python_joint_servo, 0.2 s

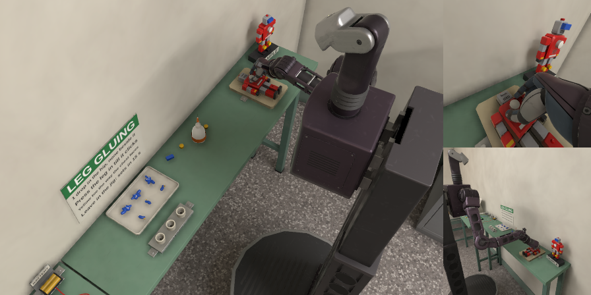R joints -11 30 17 98 14 -50 71, 439 -430 52, 49 23 -84, 43 -90 0, 17, tips 12 19 104, 13 60 106, 6 36 62, -8 34 55, -18 34 49. Torso joints 732. Base. Camera -13 645 1228, 27 -51 -81, -88 -47 0
arm.servo_j([-0.188, 0.518, 0.300, 1.707, 0.237, -0.867, 1.233])
arm.gripper.move(0.017)
arm.move_thumb(0.012, 0.019, 0.104)
arm.move_index(0.013, 0.060, 0.106)
arm.move_middle(0.006, 0.036, 0.062)
arm.move_ring(-0.008, 0.034, 0.055)
arm.move_little(-0.018, 0.034, 0.049)
torso.move(0.732)
base.move(0.000, 0.000, 0.000)

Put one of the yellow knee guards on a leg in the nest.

arm.servo_j([-0.192, 0.524, 0.303, 1.755, 0.244, -0.909, 1.236])
arm.move_thumb(0.013, 0.018, 0.105)
arm.move_index(0.013, 0.061, 0.106)
arm.move_middle(0.005, 0.036, 0.062)
arm.move_little(-0.018, 0.033, 0.049)
